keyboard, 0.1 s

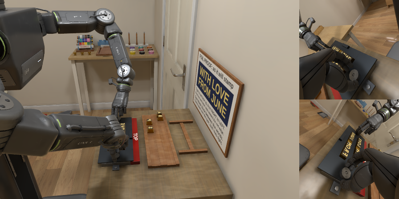R -119 518 561, 0 100 1, 1 -1 100, 30, tips 12 18 104, 20 61 105, 5 61 105, -9 34 51, -19 34 47. L -141 515 803, -1 100 -3, 23 3 97, 30, tips 12 -18 104, 20 -61 105, 5 -61 105, -8 -34 55, -18 -33 49. Base. Camera 555, 0 47 88, 100 0 0

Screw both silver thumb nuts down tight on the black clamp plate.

R> q5 ring -1 1 1 L> q4 x1
